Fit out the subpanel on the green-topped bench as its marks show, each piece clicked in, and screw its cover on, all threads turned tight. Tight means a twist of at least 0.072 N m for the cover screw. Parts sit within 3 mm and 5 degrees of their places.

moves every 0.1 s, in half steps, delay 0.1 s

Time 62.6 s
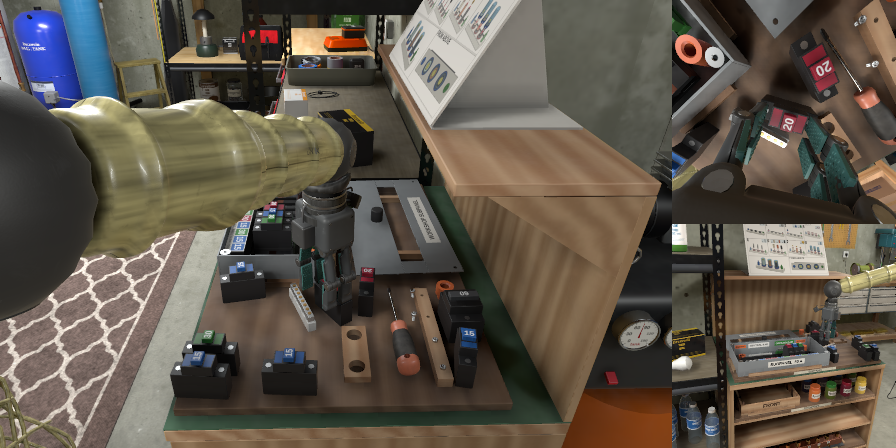C530 R498619408501600500560500420052e459525300

R499500503
hold
hold
hold
R498488501
R499470503500502500500
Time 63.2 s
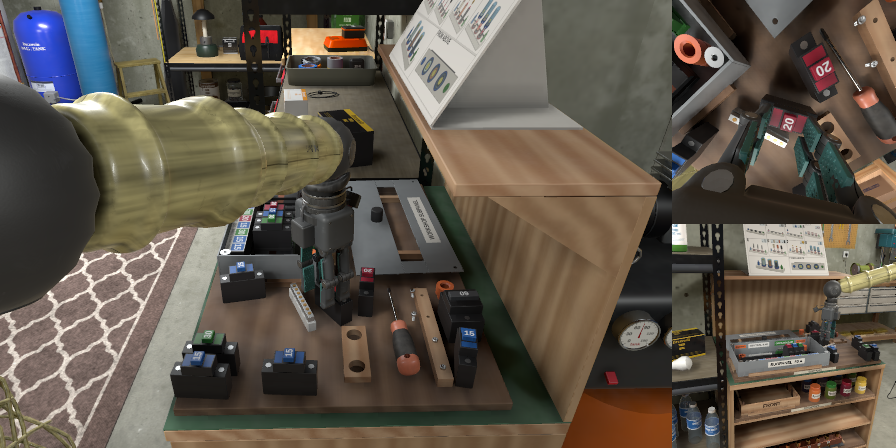C530 R498619408501600500560499420041e460525300

R496444514502508499500e494480500
R491426529500518500500e495472510
R484424550500534500500e500462536
R479432573500548500500e504454558
R474448588500556500500e507454574
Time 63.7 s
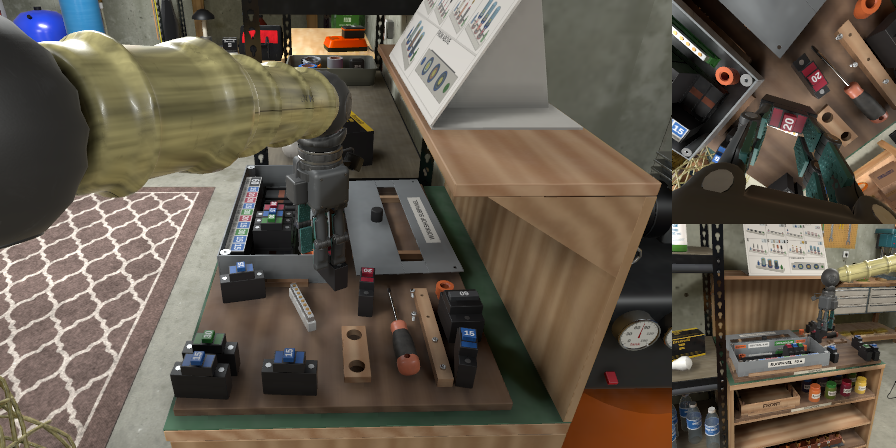C530 R496603415501600500544500410041e459519303

R471464593500560500500e508460582
R471478593500562500500e506464587
R471486593500564500500e504468590
R472492595502564499500e502470590
R470496595501564497500e499472592
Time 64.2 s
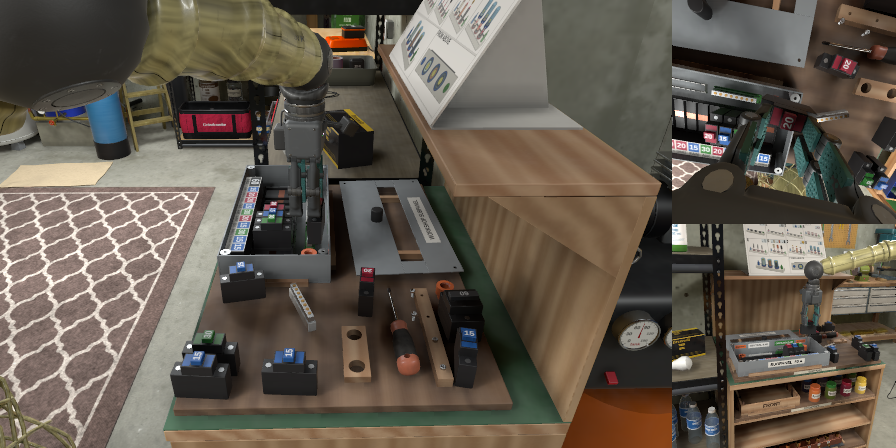C530 R489595440500600499488499401041e460508326

R471498593499564498500e495476593
R471500593500562500500
R471500593502562499500
R471500593502564499500e484478593
R471500593502564499500e484486593
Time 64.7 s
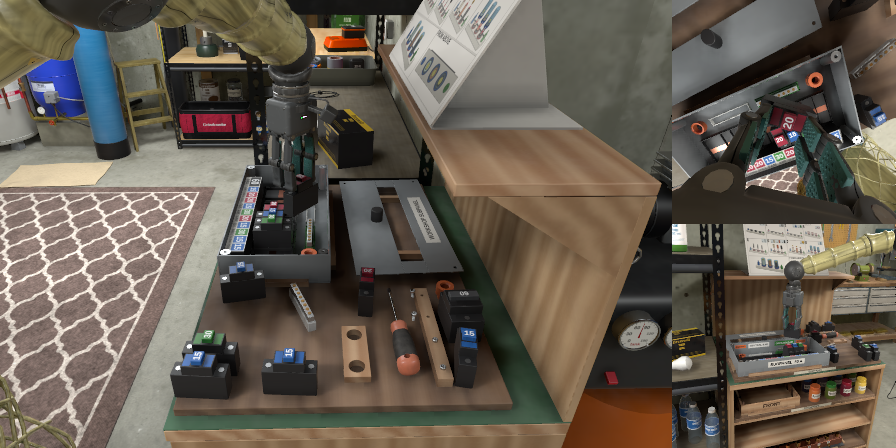C530 R481595466500600499434500425041e458501352

R473504592500562500500e480490594
R473510592499562498500e477494597
R471516591499562498500
R471530587502560499500
R476544576502552499500
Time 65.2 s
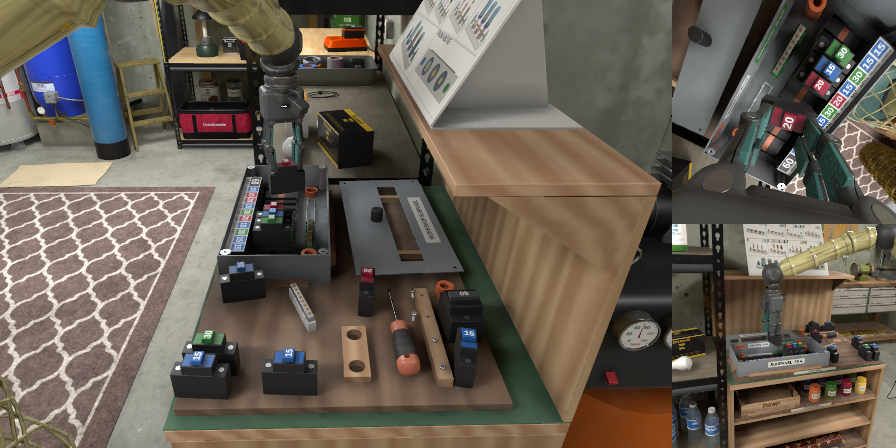C530 R474598491500600499403500474041e453499378

R486552550502536499500
R493552528500520500500e500526536
R497538510500508500500e505522515
R499522503
R497508499
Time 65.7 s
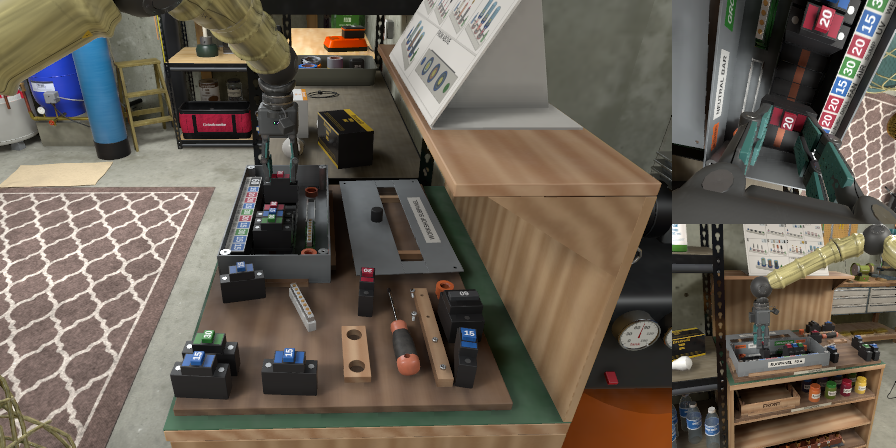C530 R471610501500600499400500498041e450504393

R497502499
R500500500
hold
hold
hold
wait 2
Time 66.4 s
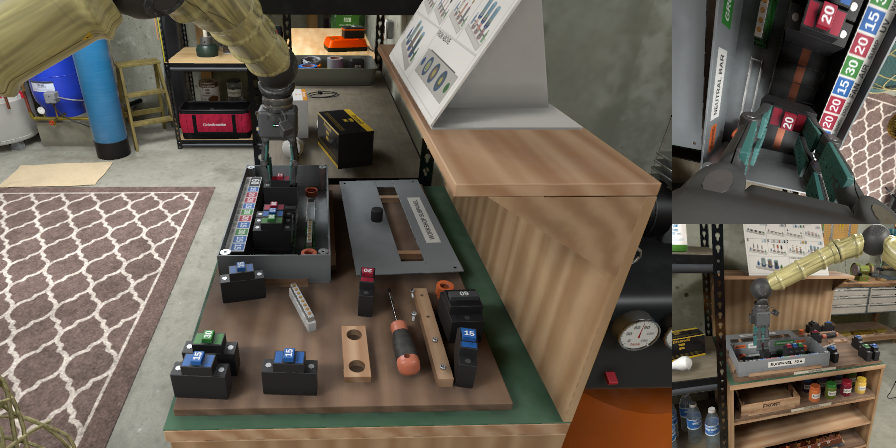C530 R471611501500600499400500498041e450504394

hold
R499498498
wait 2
R500500500
hold
R498502501
R494504500502500499500
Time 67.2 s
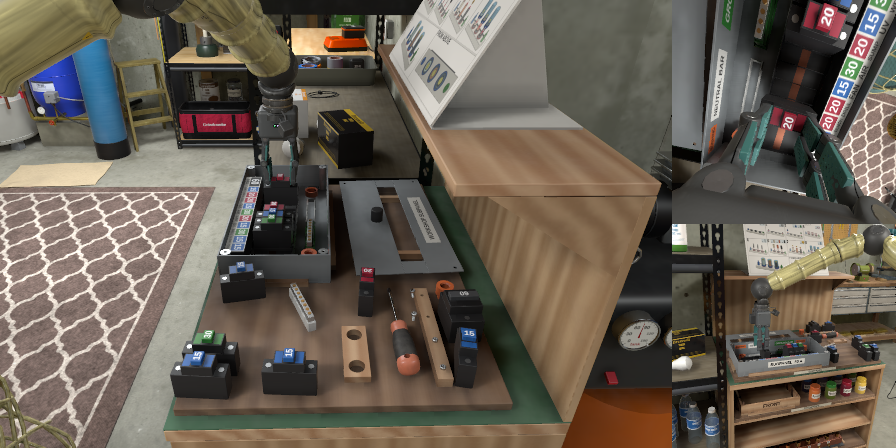C530 R471611500500600499400500498041e450504393

R490510501
R492516501
R494518502
R498516501
R498510501
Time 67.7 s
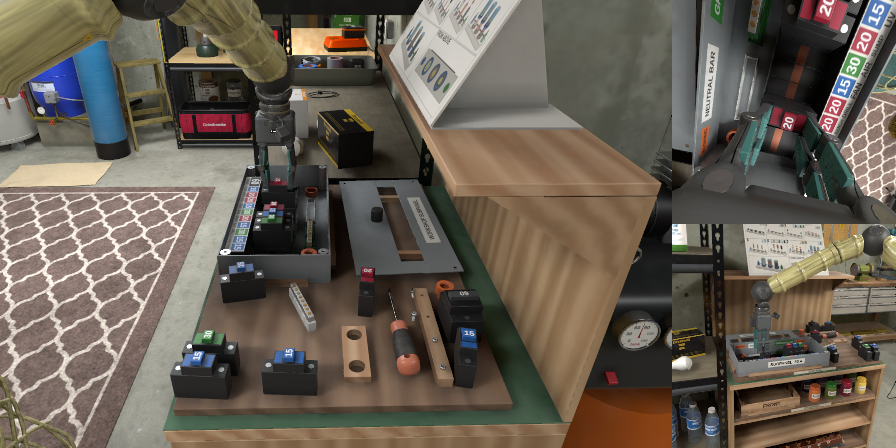C530 R470615500500600500400500498041e450505394

hold
hold
R498500501
R498492501
R498488501
R498484501
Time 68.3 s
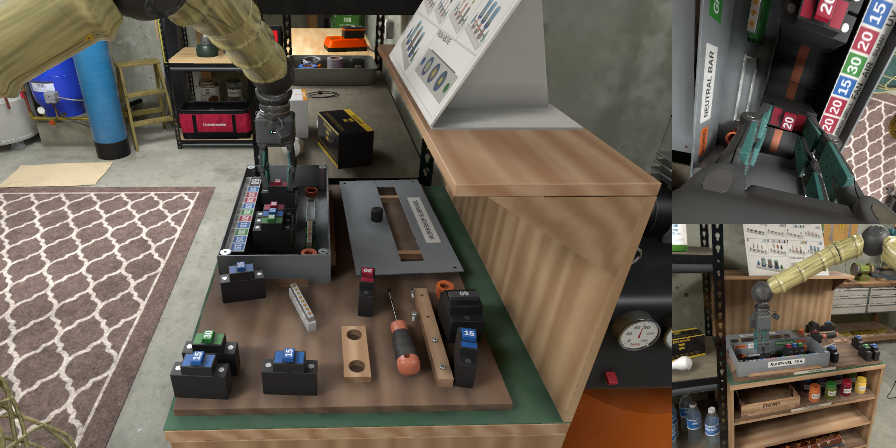C530 R470615500500600500400500498041e450505394

R499482503
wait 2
R499484503
R499486503501498502500
R497492503501498504500
R495496504499498504500
R495500504e511518494
R495504504500496506500e513520493
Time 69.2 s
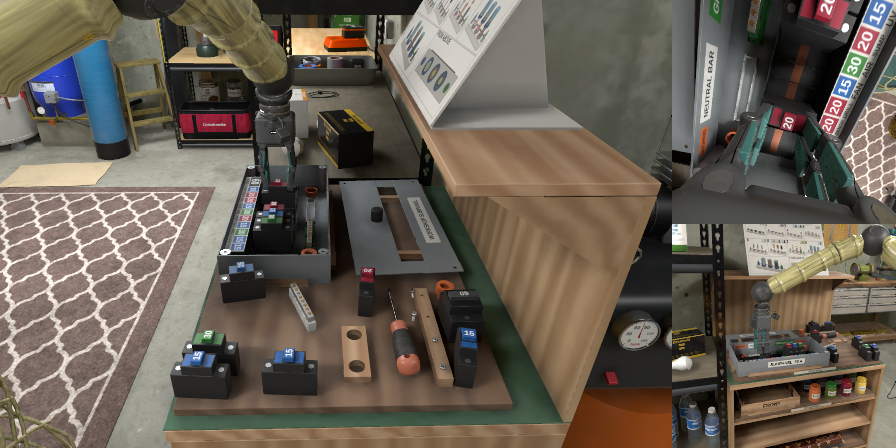C530 R470615500500600500400500497041e450505395

hold
hold
hold
R495510504
R495518504
R495528504
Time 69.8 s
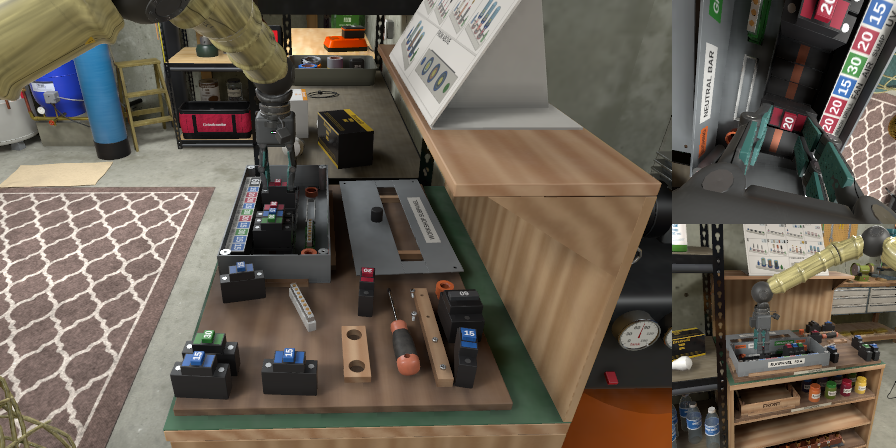C530 R470615500500600500400500497041e451506394

R495536504
R494542502
R494542502501498504500
R494532502
R494520502
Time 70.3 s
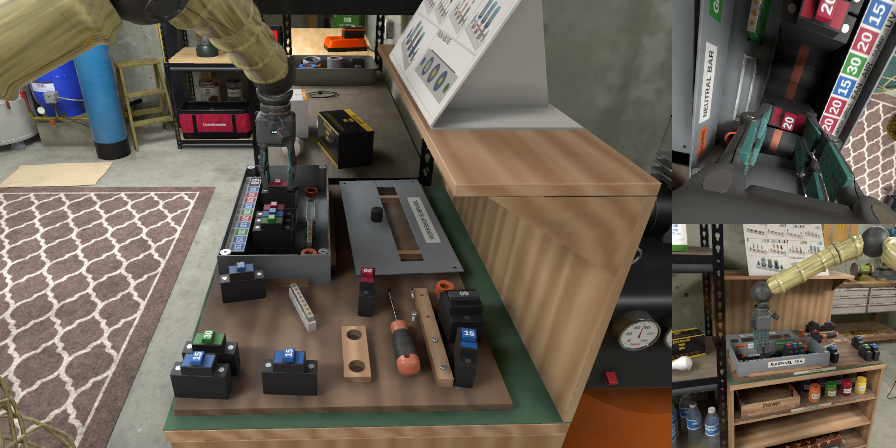C530 R470615500499600499400499497041e451506395

R494510502
R495502504
R495500504
R495498504
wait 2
R495498504501498504510
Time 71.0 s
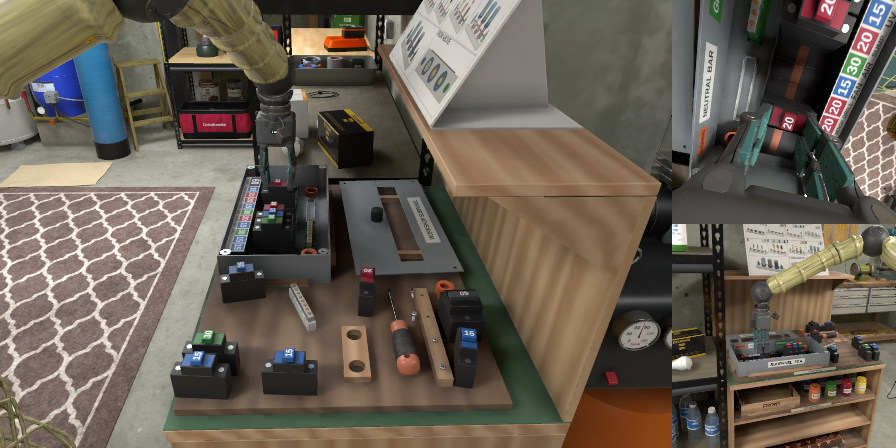C530 R470615500499600499400499497041e450505395

R495498504501498504507
hold
hold
hold
hold
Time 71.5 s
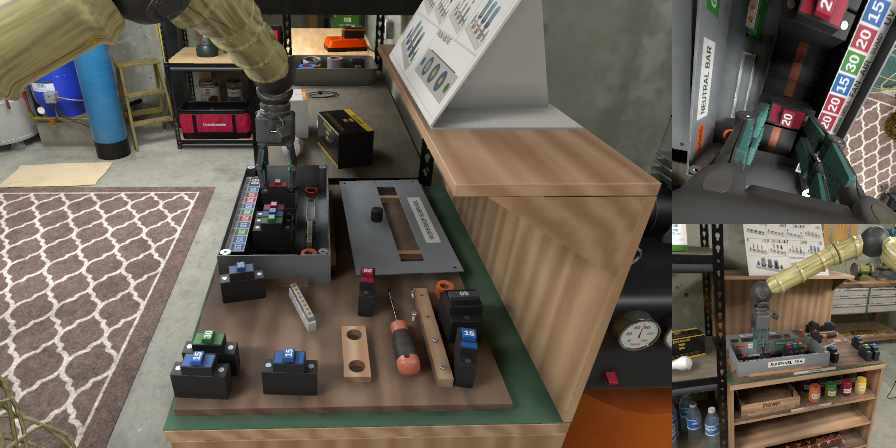C530 R469615501498600500400498496048e451506394

hold
R500488500
R503474497e500490487
R510466481499494496500e502484476
R523468464500488494500
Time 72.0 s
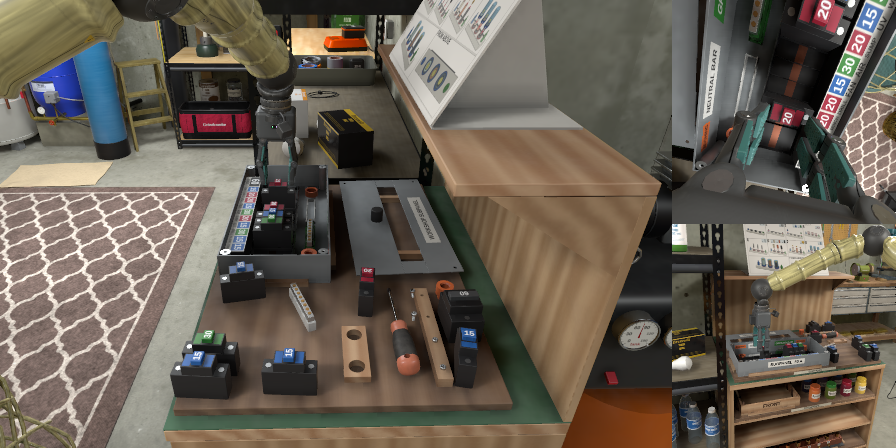C530 R470611500498600500400498496048e451505393

R540474439499482490500
R552482420497476486500
R559486409494472483500e507472430
R560490406492470484500e508478427
R563496408492470484500e505480430
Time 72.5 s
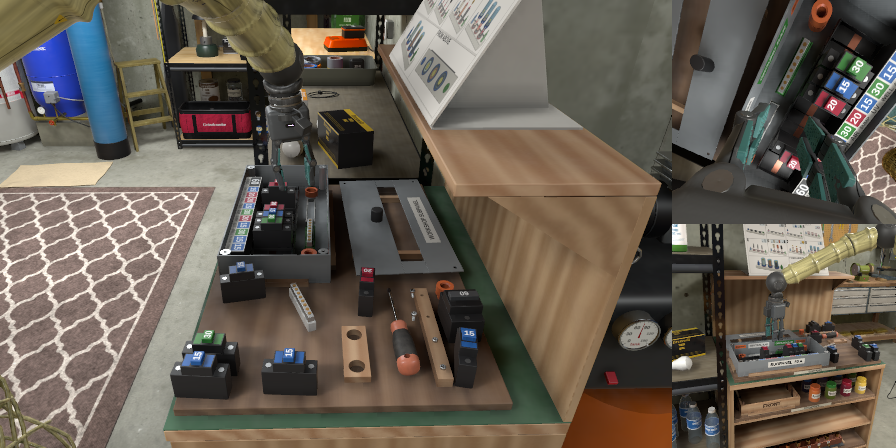C530 R482605481510599498404510475048e452498378

R563498408491470482504e504482433
R560498406490472482500e502482434
R560498406490472482500e500484434
R563498408488472483500e499486437
R563500408488472485500e497488437
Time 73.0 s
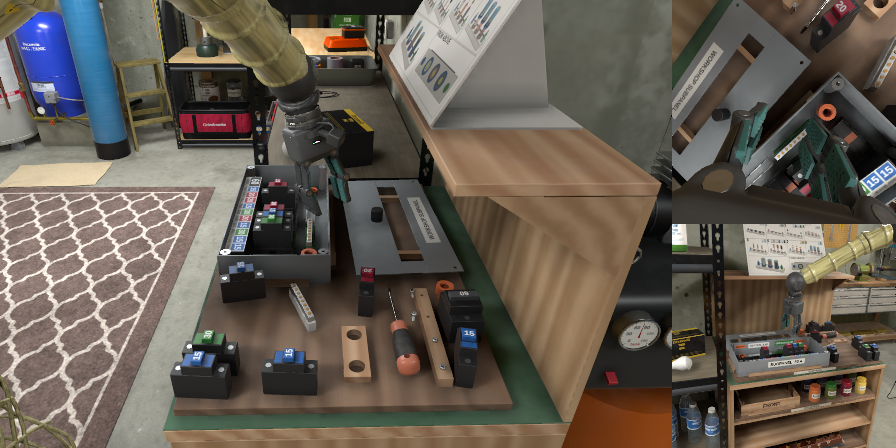C530 R499605456527596495417521449052e453493359

R563498408486472484500e497488437
R558500407486474484500e496492440
R560498406486474484500e494492443
R561498408484474485500e493494443
R561498408482474485500e494496447
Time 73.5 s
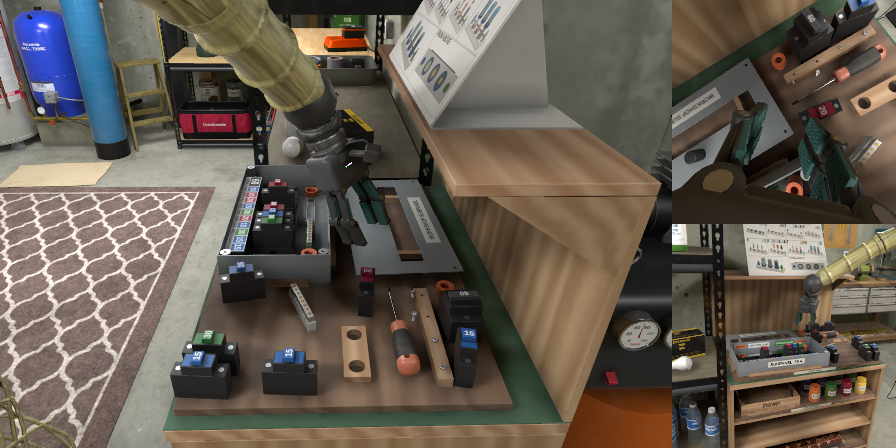C530 R516605430542590492436523427052e452490342

R561500408481474483500e492496448
R562500406481474483500e492498448
R560500406480476486500e493500450
R561500408480476486500e492500454
R561502408479476484500e493502456
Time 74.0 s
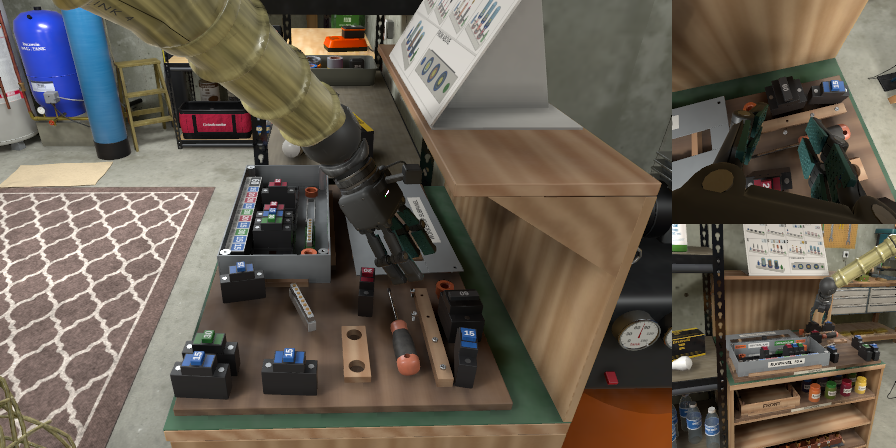C530 R533605405556582489459516410052e450490327

R559502409478478485500e494504460
R556502412478480487500e495506463
R549506428481484488500e496508472
R536510447486488490500e500510481
R521510469492492494500
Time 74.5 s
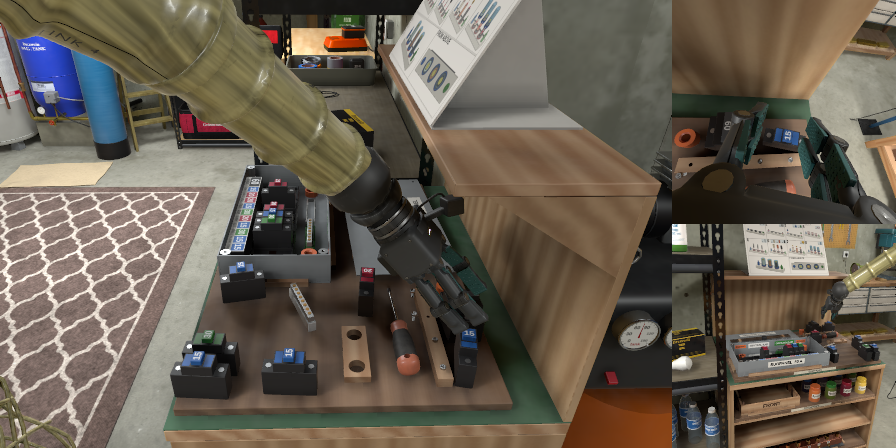C530 R547606383567573487477504403052e449492316

R508508487495496498500
R501504497
R500502500
hold
hold
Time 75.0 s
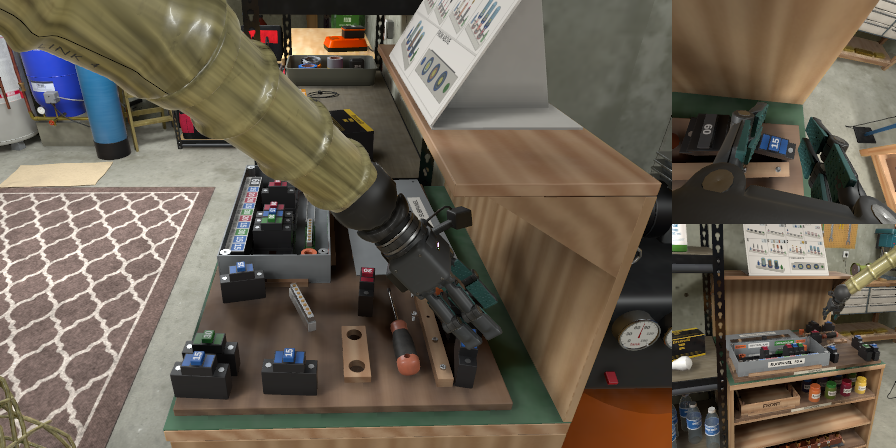C530 R550609379569571486481500402052e449493315

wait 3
R499498503
R497498503
hold
R499498503
hold
hold
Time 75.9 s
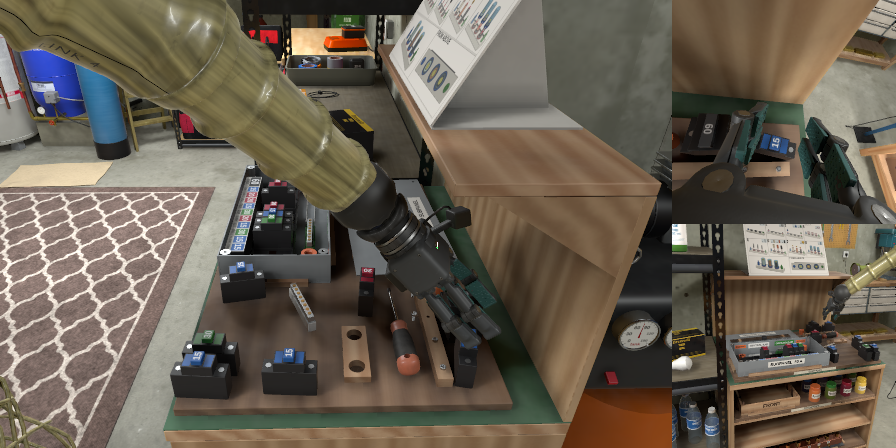C530 R550608379569571486481500402052e449493315

R501502502
R501508504501500497500
R502516506
R502524506
R501522504
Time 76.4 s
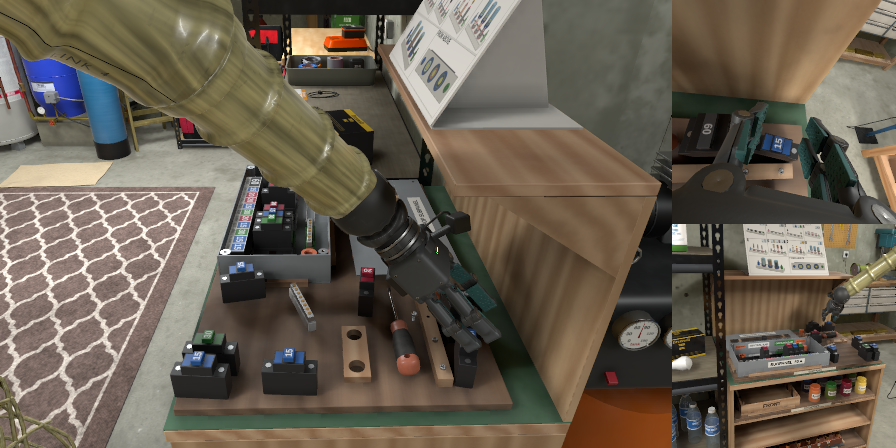C530 R551610379570570487481501402052e450494316

R501518502500498500500e509514497
R498512501
R498506501
R498502501
hold
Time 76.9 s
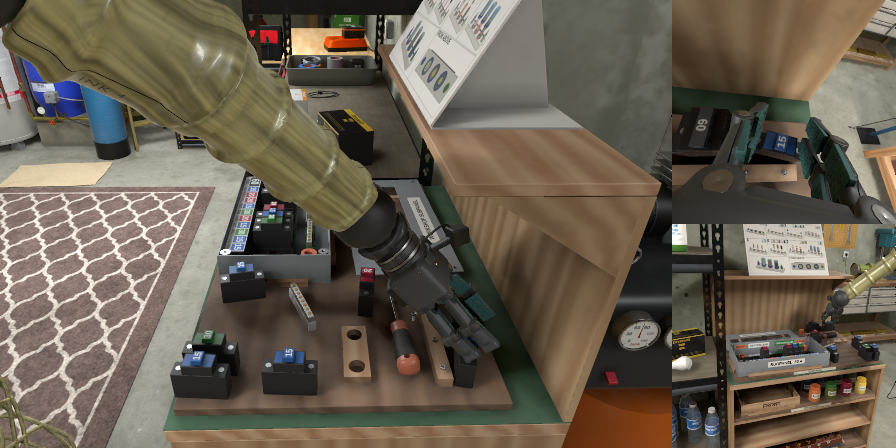C530 R551615380570570487482501402052e453497317

R498498501500500500478
hold
hold
hold
hold
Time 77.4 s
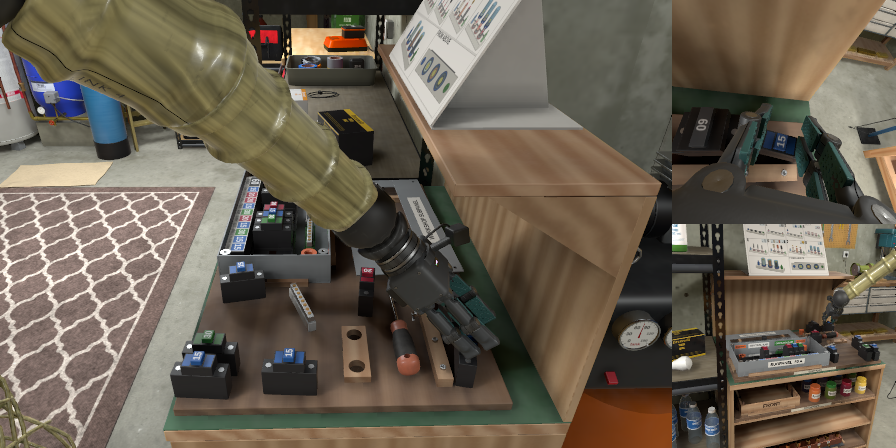C530 R551615380570570487482501402041e453497317

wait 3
R498486501
R498470501
R495446504497500497500e480472497
R487430511494500496500e475462500
R473436520492504494500e478458521
R458452532488510491500e484460544
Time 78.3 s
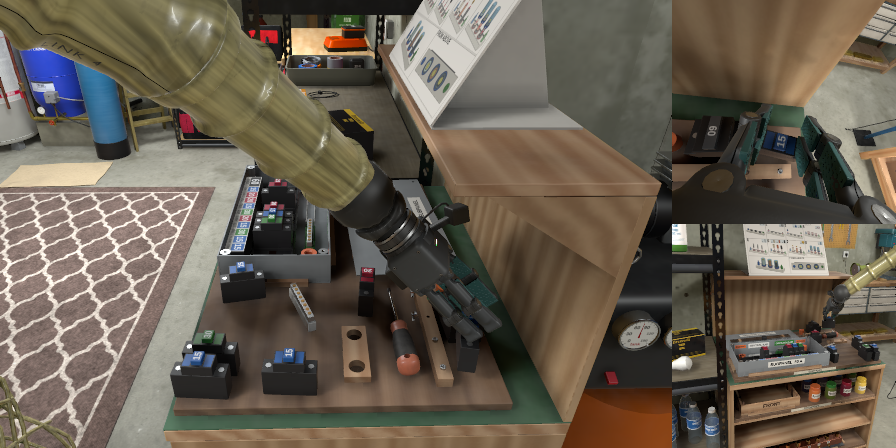C530 R550605380571569486482499402041e449491316

R440468545488518491500e490464567
R425474557492526494500e492466586
R419472565499536498500e491470588
R422472572506542504500e493478581
R429476574510546511500e497488575
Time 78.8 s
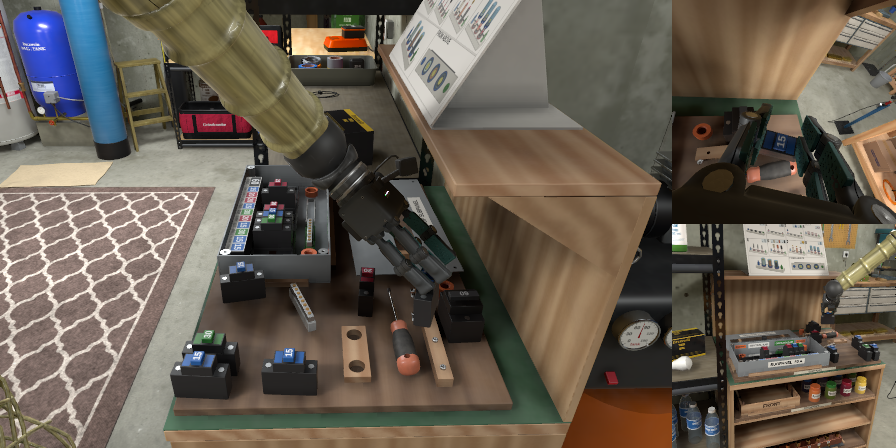C530 R534596393570564468463495407041e445481333

R433482575512548515500e503498573
R432488577510548516500e503506575
R428490579509548514500e502508578
R421494577507548508500e500508578
R416496574504546505500e497506580
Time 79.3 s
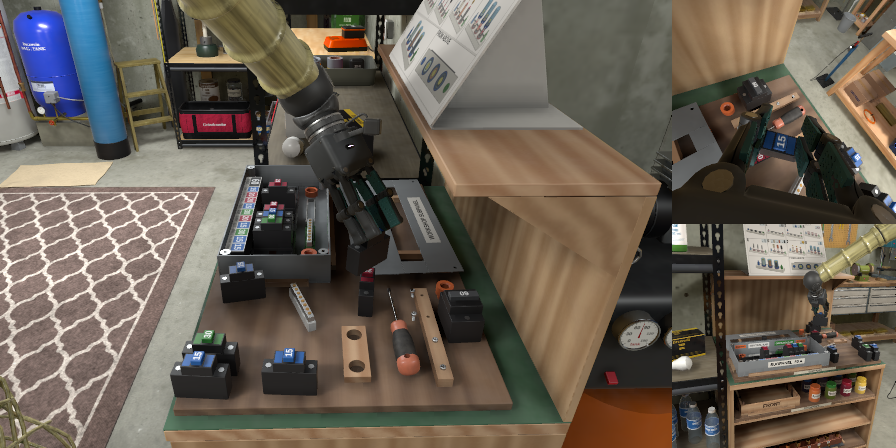C530 R515591412544574450428496431041e445481353

R414498573503546501500e493506583
R412500574499546498500e491508582
R411502572497544497500e487510583
R415504571497542497500e485512582
R415508571494542496500e485516584
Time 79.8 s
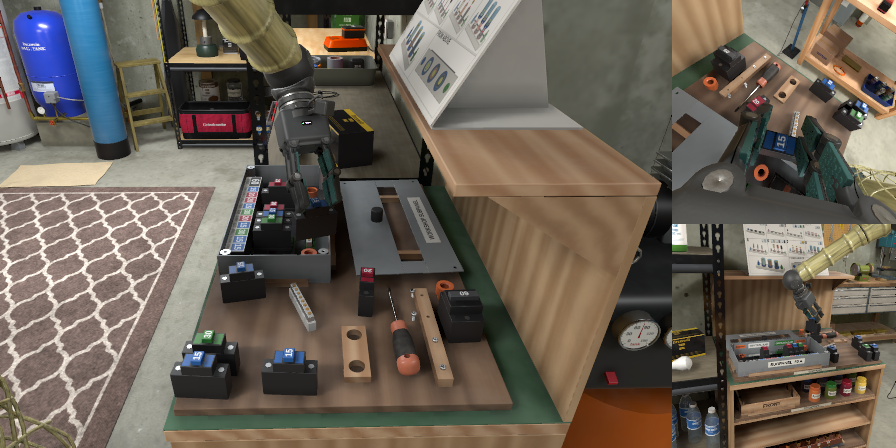C530 R492590432521575437406497465041e442482374

R418512567492538496500e485520582
R433518556492530496500e487522570
R453522540494524496500
R474520522
R491514510500506500500
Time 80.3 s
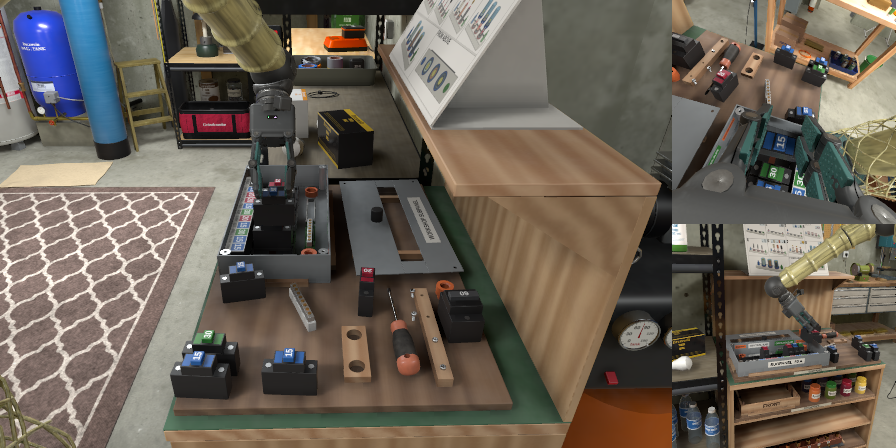C530 R473594447504571429400500495041e438487393

R496508501
R498504501
R498502501
hold
hold
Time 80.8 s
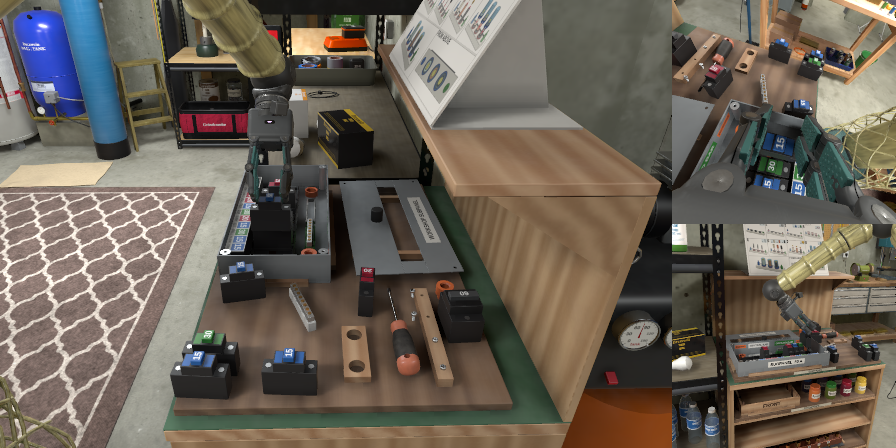C530 R472596448502571429400500498041e438488395

hold
hold
hold
R500500500
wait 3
R497504497
R496510495499498498500
R497522497
R498532501
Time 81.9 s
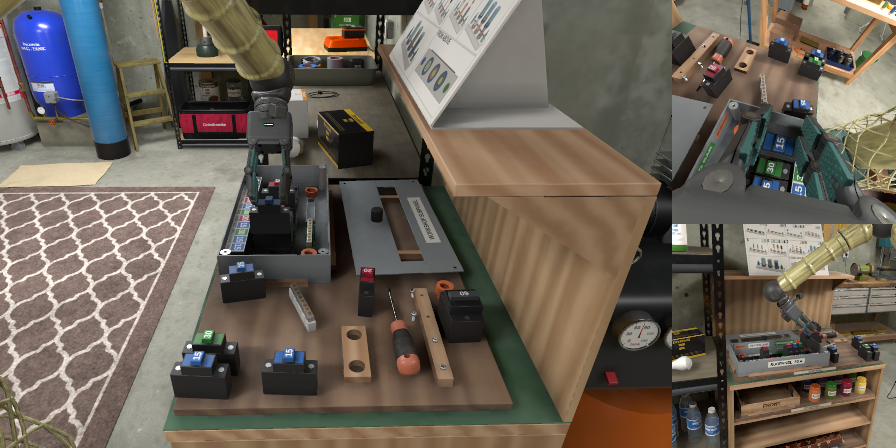C530 R472598448502571429400500497041e439488395

R500542500e514526510
R500544500e516528509
R500540500
R498528501
R498518501
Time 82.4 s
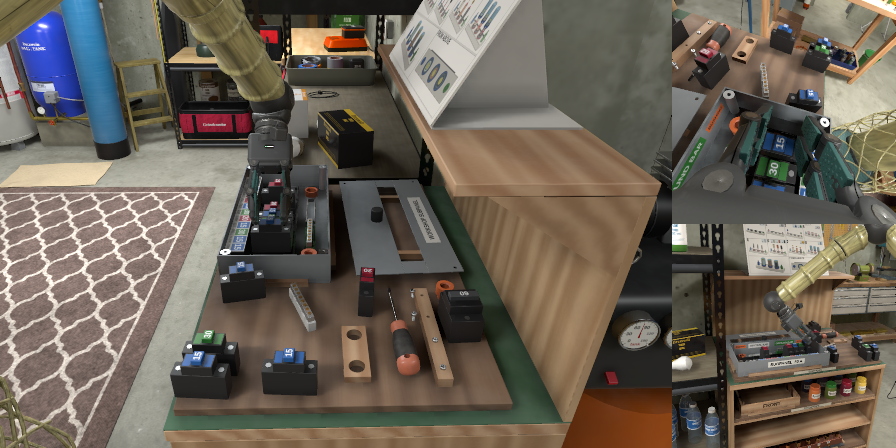C530 R472608447503570429400501497041e441494398

R498514501
hold
R499514498
R499514496
hold
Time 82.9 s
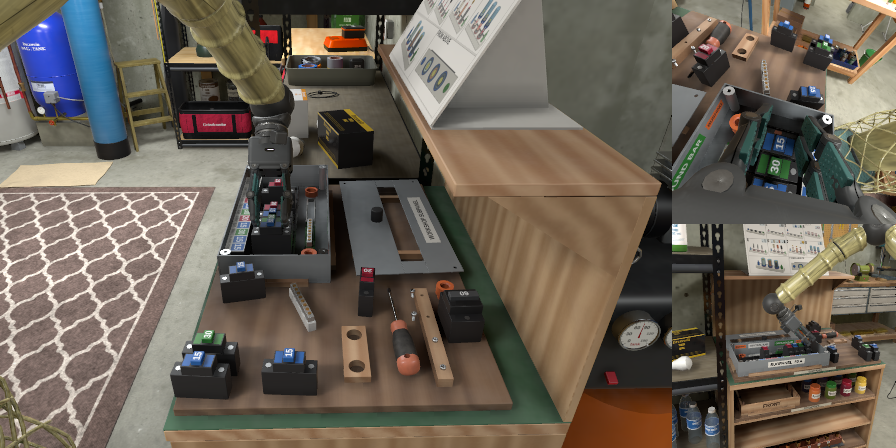C530 R472609448503570429400501497041e441495399

R499512496
R499504496
R499494496
R499488496
R499484498
hold
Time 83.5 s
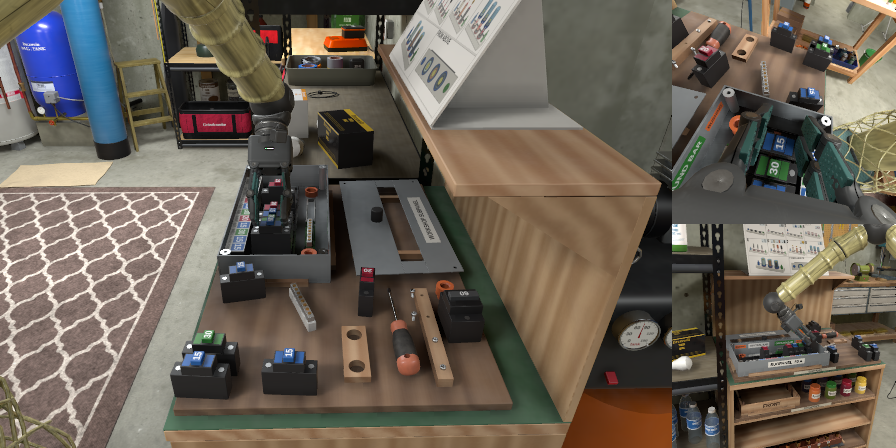C530 R472608447503571429400501497041e441494399

hold
R500498500
hold
hold
hold
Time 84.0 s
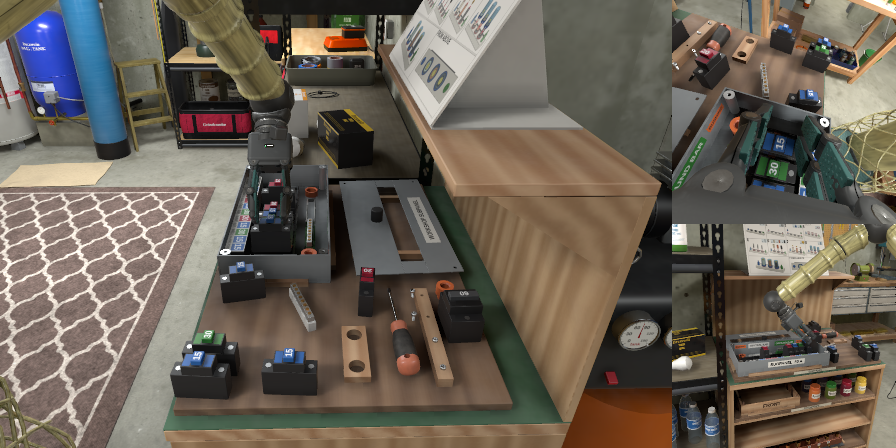C530 R472607447503571429400501497041e441493398

R499504503
R498508501500502500500
R498514501
R498516501e510512499
R498514501e510512499
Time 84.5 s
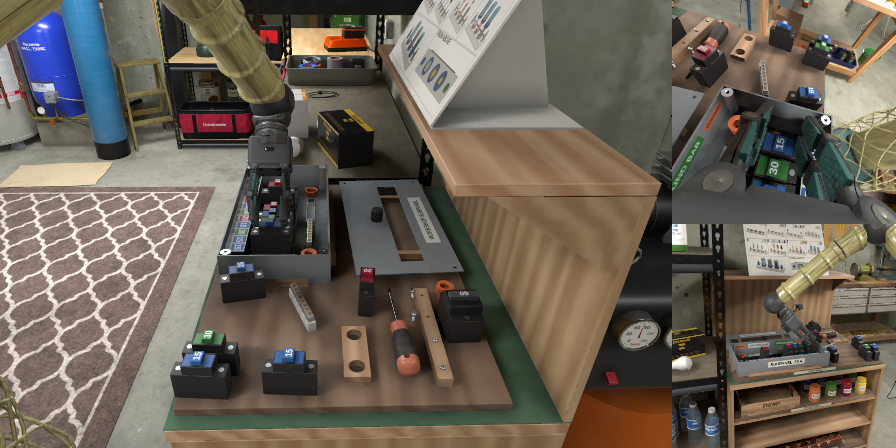C530 R471609448502570429400501498041e441494399

R500514500e506508498
R500514500503500501500e504506499
hold
hold
hold
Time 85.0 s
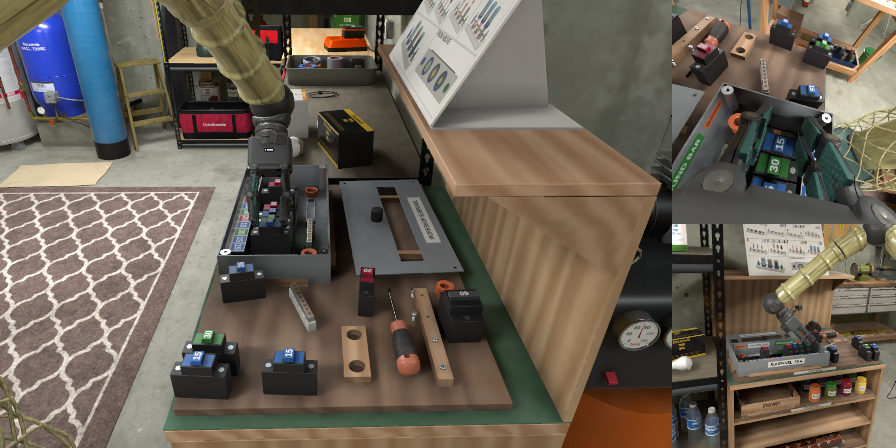C530 R471609448502571429400501498041e442495399

R501502496
R501494496
R499488496
R498484501
hold
hold
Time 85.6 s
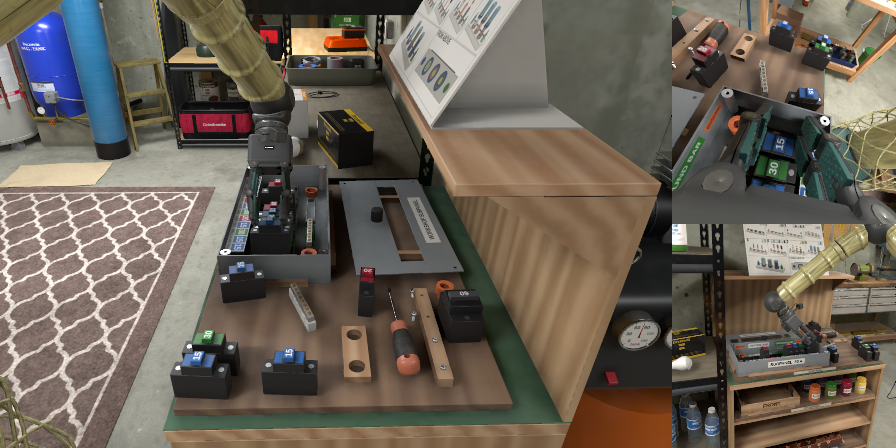C530 R471608447502571430400500498041e441493398

hold
R500498500
hold
hold
R500500500502500499500
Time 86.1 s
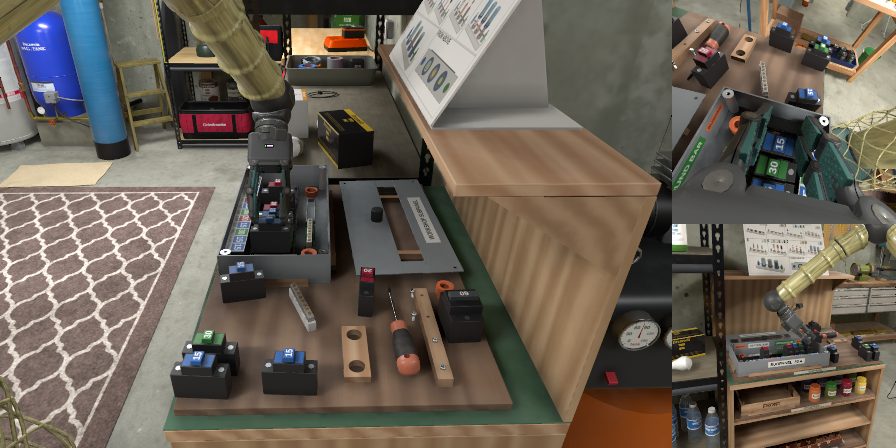C530 R471607448502571430400500498041e441493398

R499502498504500501500
R497504499508500499500
R497506499511500500500
R499510496511500500500
R501514497508500499500
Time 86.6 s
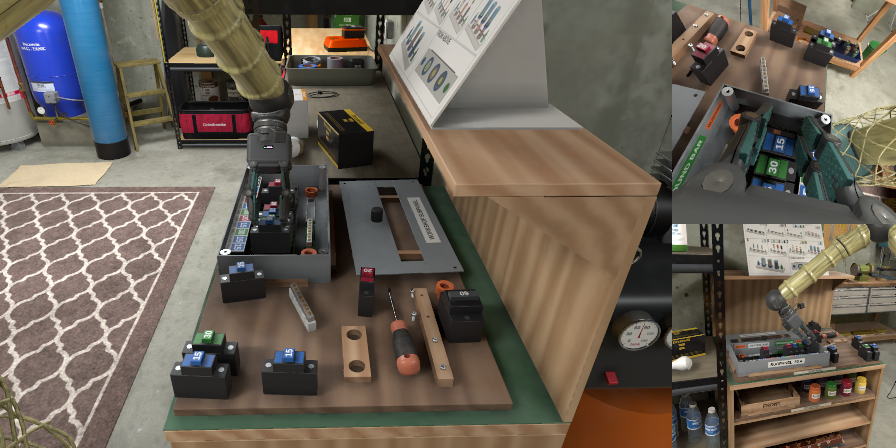C530 R471608447502575434400501497041e442492395

R500514500
R500514500
R500516500
hold
hold
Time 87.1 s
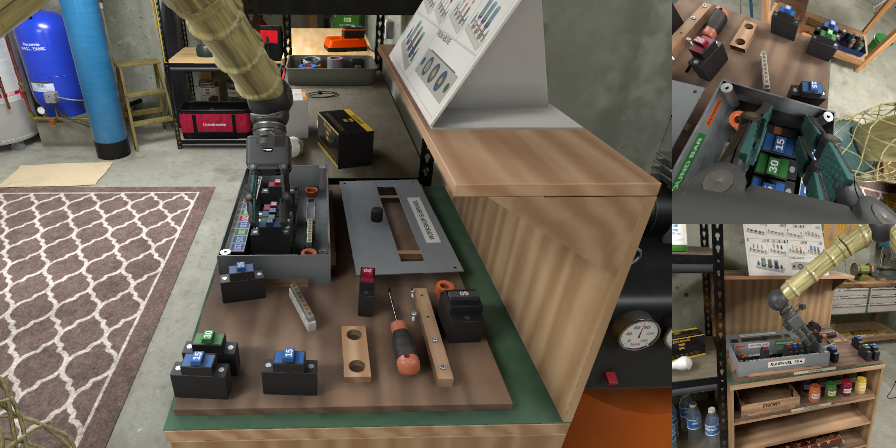C530 R471609448503577436400501497041e443492394

hold
R501504496
R501494496e502498489
R501488496
R499486498
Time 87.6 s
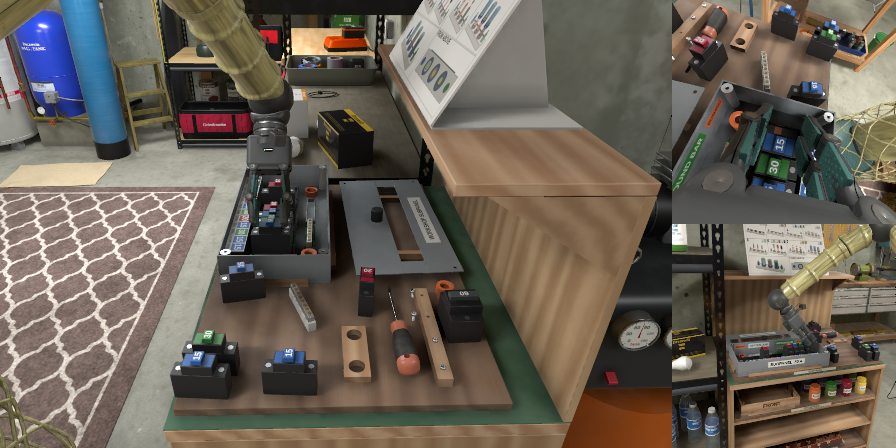C530 R471609447502577437400501497041e443492392

R498490501
hold
hold
R500498500
hold
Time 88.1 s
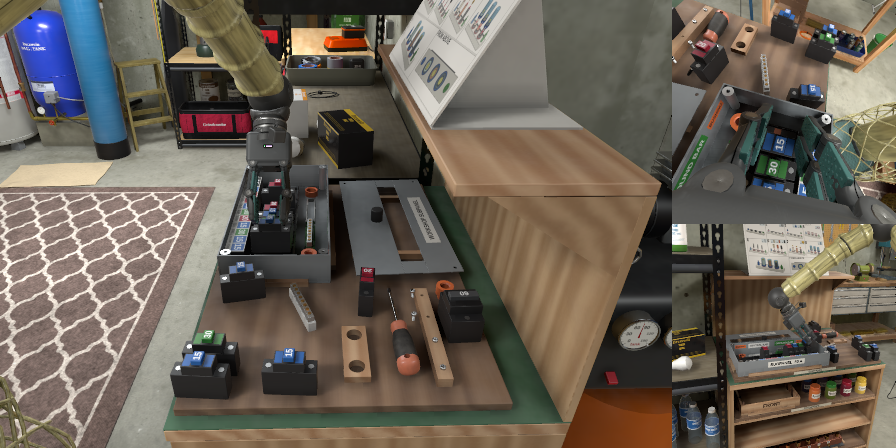C530 R471607447502577436400501497041e442491392

hold
R498502501504500501500
R499504498511500500500
R499502496513500502500
R499500498511500500500
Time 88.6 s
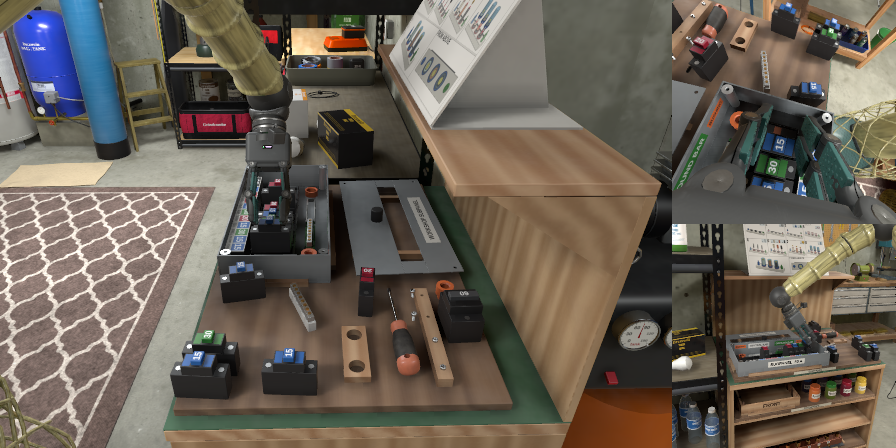C530 R471608447502580440400501497041e443490390

R500500500506500500500
hold
hold
hold
R500502500
R501508502503500501500
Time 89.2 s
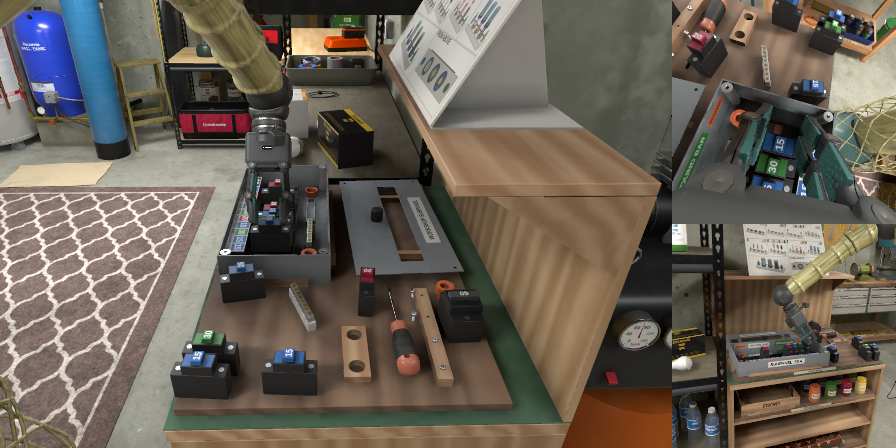C530 R471608447502582443400501497041e444489386

R501512502
R500512500
R498512501
R498510501
hold
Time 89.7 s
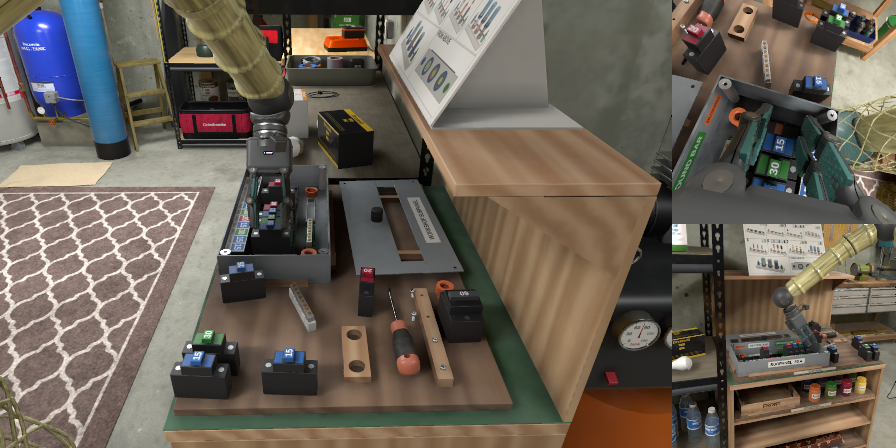C530 R472611447502583444400500497041e445491387

hold
R500510500
R499514498
R499522496
R501530496
R501532496
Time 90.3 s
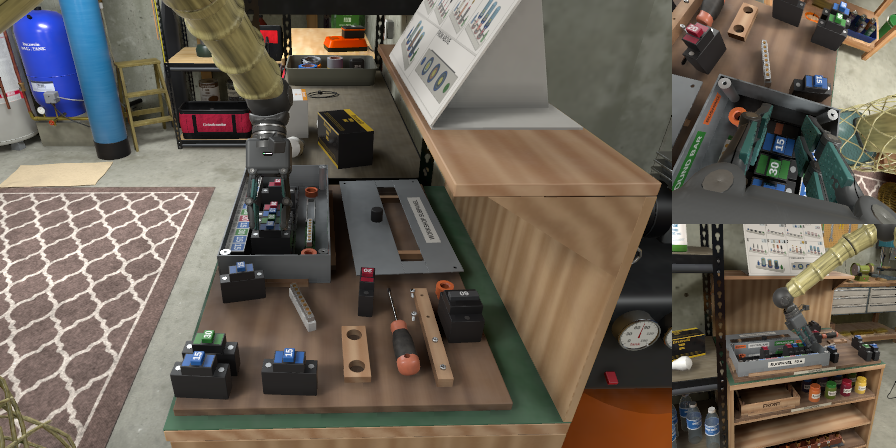C530 R471611447502583445400501497041e444491387

Re513518500
R499522496
R499512498
R500504500
R500498500
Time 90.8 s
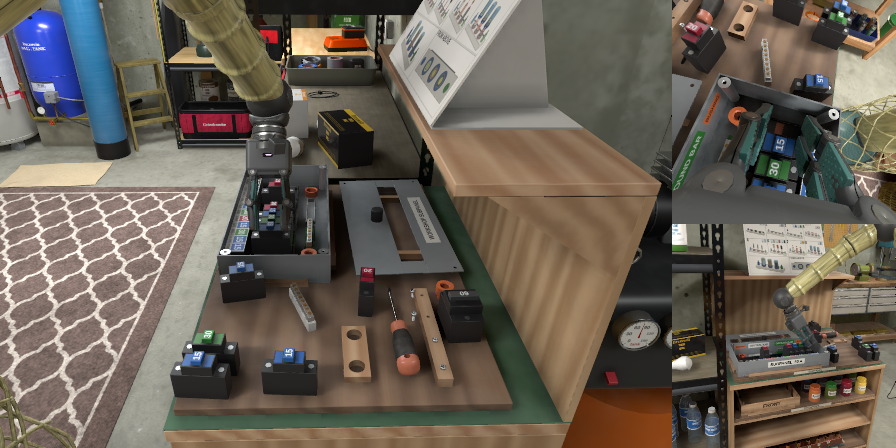C530 R471612447502583445400501497041e445491386

R498494501
hold
hold
R498494501499500503510
R500494500499500503507
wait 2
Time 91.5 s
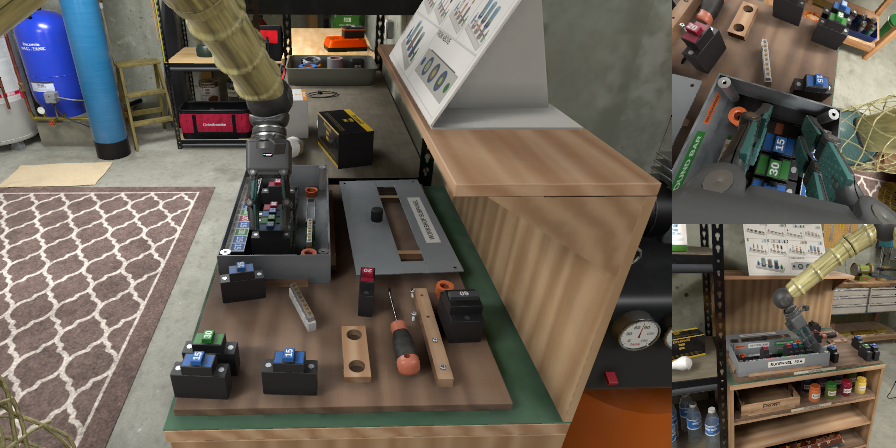C530 R471612447502583445400501497041e445491386

hold
hold
hold
R499502503
hold
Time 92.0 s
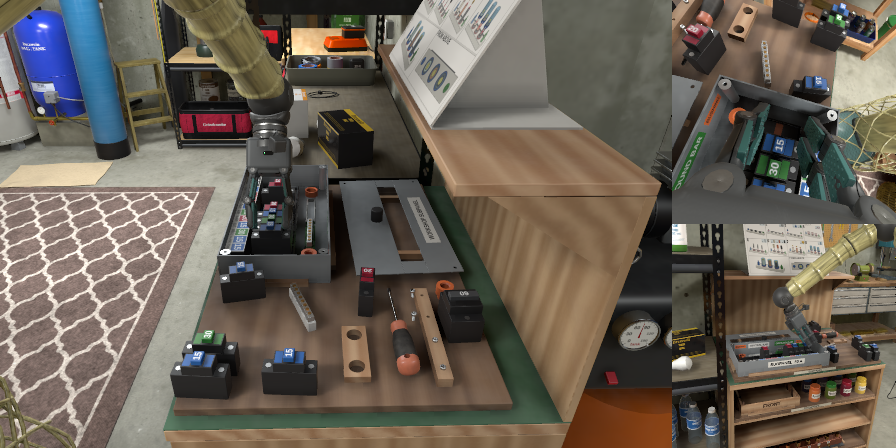C530 R472611446502583444400500497048e445491386

hold
hold
R500488500
R501474497502498499500
R506468481509494501500
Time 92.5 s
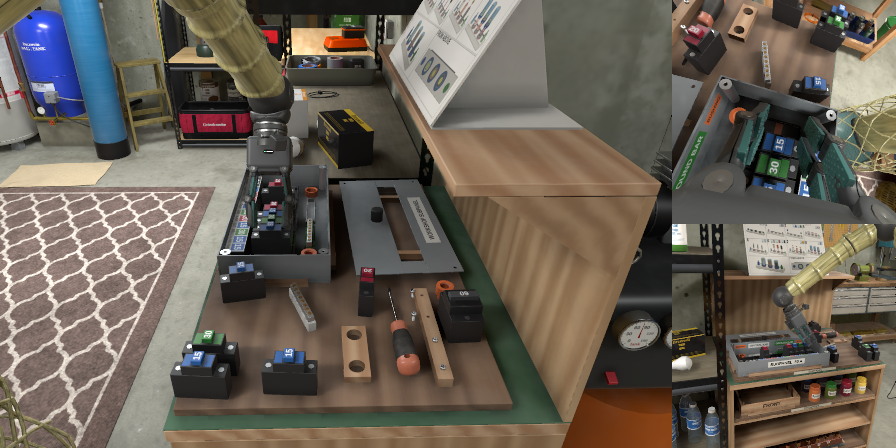C530 R472609447501583444400500497048e445490386

R516472460517490507475
R531482432529484511500e502458387
R543492411540480511500e485444369
R544496402545476512500e476444362
R542504402546474509500e479460357
